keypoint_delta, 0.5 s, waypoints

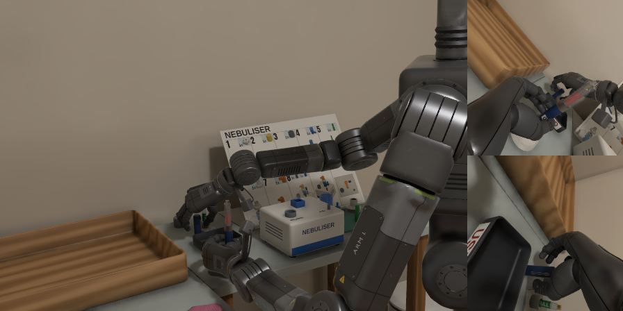R -125 552 1447, -21 83 51, -95 -4 -32, 36, tips 15 21 125, 24 73 125, 6 72 125, -10 40 66, -22 39 59. L -39 528 1256, 23 10 97, 97 0 -23, 14, tips 15 -31 124, 24 -60 126, 6 -60 125, -10 -43 56, -22 -42 51. Base. Camera 600, -1 25 97, 100 5 0

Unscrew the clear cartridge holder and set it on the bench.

R508455481504500502495499499t500500499i500500500m500500500r500500500l500500500 L500502500488502502514502496t500484495i498509497m500507497r500500500l500500501
